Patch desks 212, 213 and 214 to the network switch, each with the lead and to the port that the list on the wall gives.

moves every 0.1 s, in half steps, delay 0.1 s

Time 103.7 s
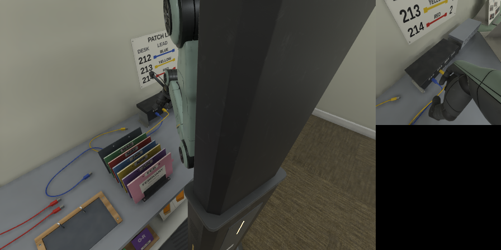C542 R455648446443580481528540587021t522528629i523584630m508552589r487548579e505622350

R427494443504442509500
R427494443504442509500
R427494443503442511500
R428494444503442511500
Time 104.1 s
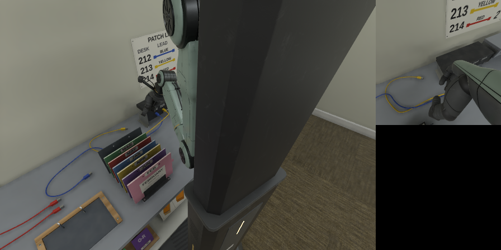C542 R439646432452579462486536592021t522528629i523584630m508552589r487548579e505622351

R429494442504442509500
R430494440506442510500
R433496440506442510500
R435496440503442511500
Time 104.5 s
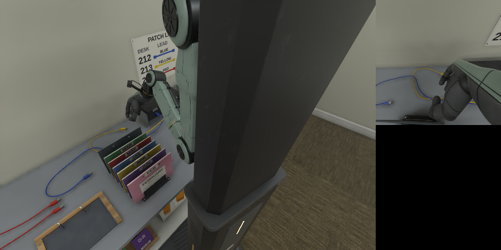C542 R424645419468578447445530578021t522528629i523584630m508552589r487548579e502622356

R435496440503442511500
R436496439505444512500
R437494437505444512500
R438494438503444511500
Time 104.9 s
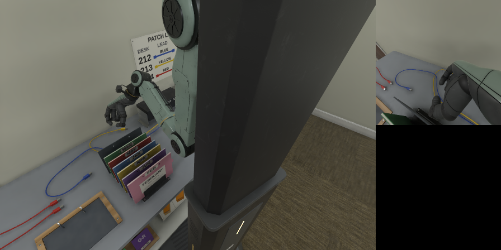C542 R410644405487580441415522548021t522528629i523584630m508552589r487548579e496621364

R439496436503444511500
R439496436504444514500
R439494436504444514500
R440494434504444514500
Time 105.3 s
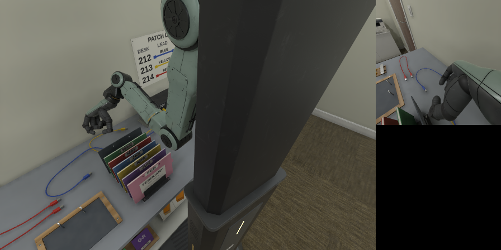C542 R398643392506582443401513508021t522528629i523584630m508552589r487548579e486619371

R441494433502444513500
R441494433501444514500
R440494432503444515500
R437494433503444515500
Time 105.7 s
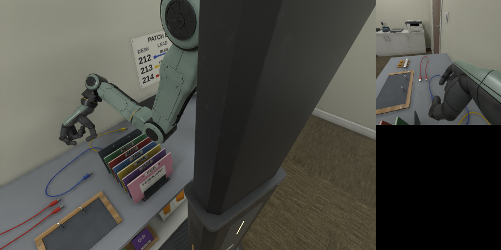C542 R385642378522585452406505466021t522528629i523584630m508552589r487548579e471614375

R438494431503446515500
R438494431503446515500
R439496434504446514500
R441496437504446514500
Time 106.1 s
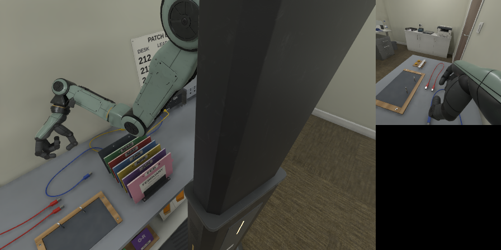C542 R372642363530589466429497429021t522528629i523584630m508552589r487548579e452605376

R445496439504448514500
R451494445506452515500
R458494451506456515500
R470494463503464511500
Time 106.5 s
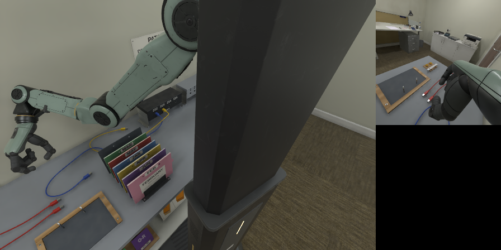C542 R359641351532593483464495407021t522528629i523584630m508552589r487548579e431590372

R481494473503474506500
R489496487503486504500
hold
R500500500499500502500
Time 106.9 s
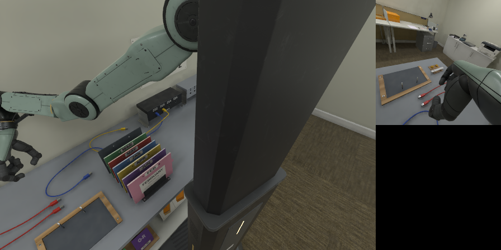C542 R354640345530595492485496401021t522528629i523584630m508552589r487548579e421579368

hold
hold
R500502500
R502510501e500512500
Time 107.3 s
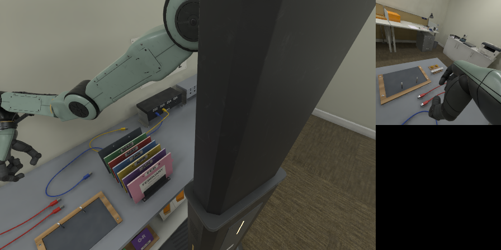C542 R354640345529595491485496401021t522528629i523584630m508552589r487548579e421579368

R502522501e500526500
R502534501e500536500
R499544502e498536499
R500548500e498538499
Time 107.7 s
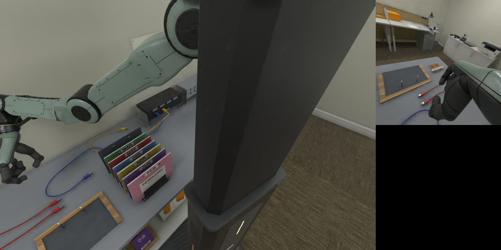C542 R354645345529595491485496401021t522528629i523584630m508552589r487548579e421584368

R500546500e498538499
R500542500e500538500
R500536500e500540500
R500534500e501540498
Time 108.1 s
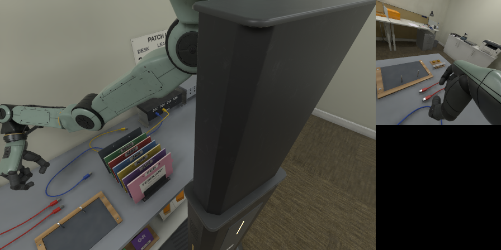C542 R354656345530595491485496401021t522528629i523584630m508552589r487548579e421592368

R500536500e500540500
R500540500e500540500
R500540500e500540500
R500540500e500540500
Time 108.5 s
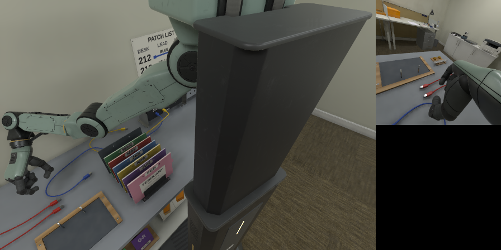C542 R354664345529595491485496401021t522528629i523584630m508552589r487548579e421601368

R500538500e500540500
R500536500e500540500
R500530500e501542498
R500520500e503536499
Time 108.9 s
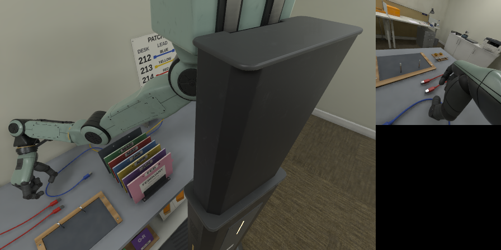C542 R354673345529595491485496401021t522528629i523584630m508552589r487548579e421610368

Re501516498
hold
hold
hold
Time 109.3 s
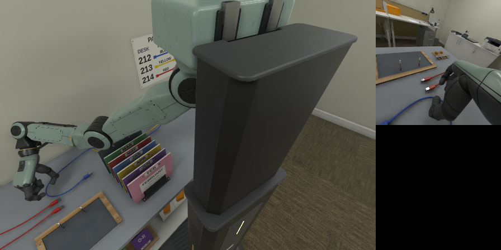C542 R354675345529595491485496401021t522528629i523584630m508552589r487548579e421615368

hold
R505510487505500498500
R512520470512500495500
R516530456516500495500
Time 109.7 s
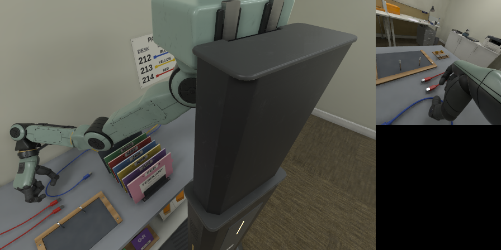C542 R355677343530595494484499401021t522528629i523584630m508552589r487548579e422615367

R515536453518498496500
R511536467514498496500
R506534485
R501528498
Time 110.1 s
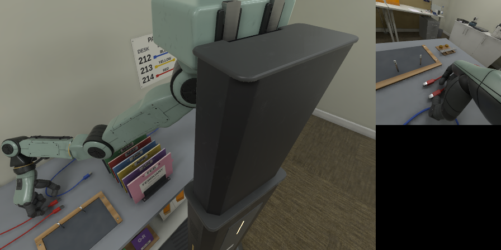C542 R357685335534594505486510402021t522528629i523584630m508552589r487548579e423618359

R500522500
R500512500
hold
hold
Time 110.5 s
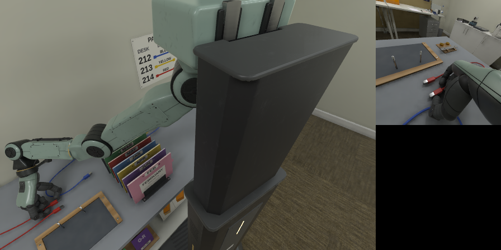C542 R358688335534594504485510402021t522528629i523583629m508552589r487548579e422617359

Ri499502501
hold
Ri499502502
R500504500
Ri499502502
Rt500501500i499500501
R500506500498502499500t500505500i500496501
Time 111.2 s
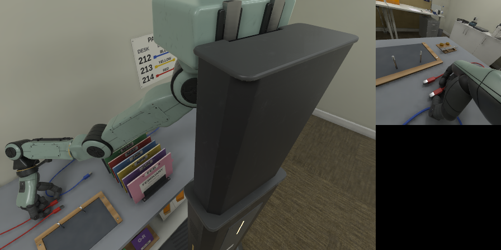C542 R358688335533594504486509401021t522528629i523583630m508552589r487548579e422617359

R501508503493502501500
R500508504493500501500t500504500i500496501
R503508504496500500500t500502500i500495500
R503508504t500502500
